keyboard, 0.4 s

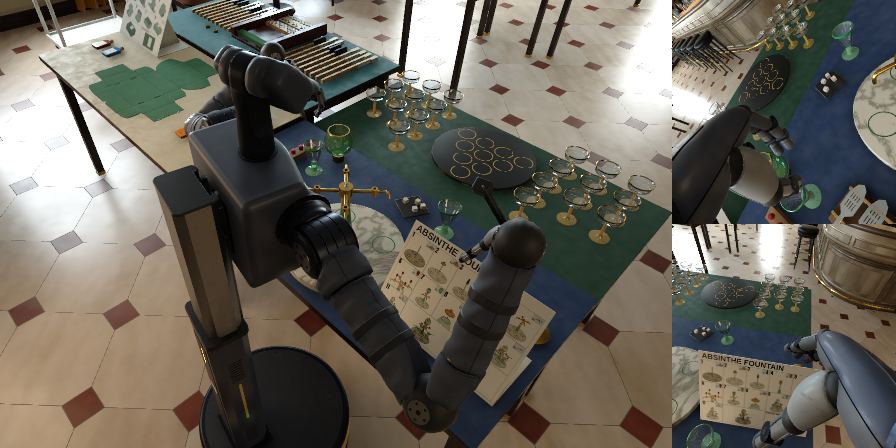R 300 672 635, -28 87 42, 84 0 55, 96, tips 15 -12 123, 21 106 124, 4 106 125, -13 107 122, -28 104 102. L -71 853 1390, 0 100 -1, -99 0 -15, 30, tips 15 -24 125, 24 -69 125, 6 -70 125, -10 -40 66, -21 -39 60. Base. Camera 1193, 1 70 72, 100 -2 0

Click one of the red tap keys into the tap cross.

L> a26 f76 w67 q11 x1
